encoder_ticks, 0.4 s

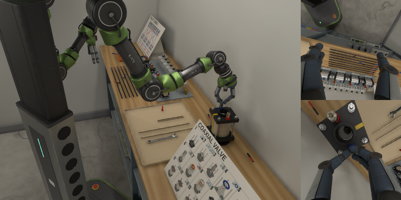R joints 28 19 90 -23 -77 -145, 545 -517 1072, 0 1 -100, -42 91 1, 0, tips 0 -9 145, 12 6 146, -12 9 147. L joints 7 -6 130 -34 -99 -135, 413 320 1123, 0 0 -100, 42 91 0, 126, tips 0 75 145, 12 -74 147, -12 -74 147. Torso joints 817. Base. Camera -518 -900 1780, 65 52 -55, 63 -78 1
2369,2266,3076,1785,1170,403,0,0,-9,145,12,6,146,-12,9,147,2124,1984,3532,1666,920,514,126,0,75,145,12,-74,147,-12,-74,147,817,0,0,2048

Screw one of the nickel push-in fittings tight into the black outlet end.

2336,2352,2948,1579,891,907,0,0,-10,145,12,14,149,-12,3,145,2123,1985,3531,1665,919,514,126,0,75,145,12,-74,147,-12,-74,147,817,0,0,2048
